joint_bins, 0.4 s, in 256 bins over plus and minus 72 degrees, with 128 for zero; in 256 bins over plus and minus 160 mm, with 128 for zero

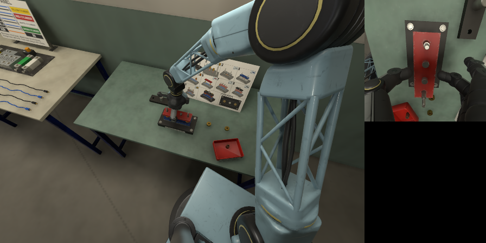R joints -41 34 21 111 -19 39 59, 391 518 109, 0 0 -100, 97 26 0, 52, tips 0 -40 164, 30 96 175, 0 36 162, -30 97 175. Torso joints 486. Camera -3 239 821, 43 27 -86, 53 -85 0

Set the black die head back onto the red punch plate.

129 129 132 113 129 143 127 95 128 127 127 128 147 116 128 131 132 128 146 117 127
